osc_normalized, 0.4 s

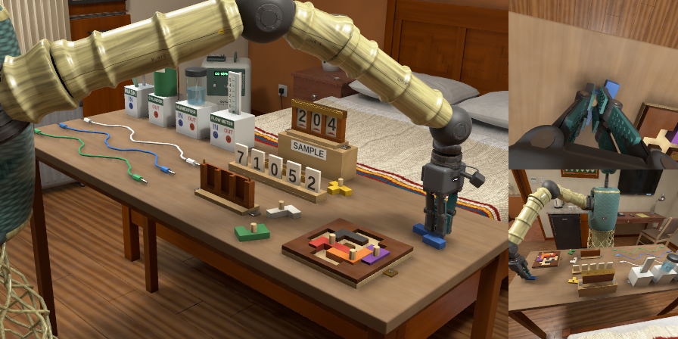R 908 -583 41, 1 0 -100, -100 -7 -1, 8. Camera -189 -1414 665, 54 76 -36, 82 -57 1

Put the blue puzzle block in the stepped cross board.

[-0.073, 0.025, 0.402, 0.001, -0.003, 0.028, 1.00]
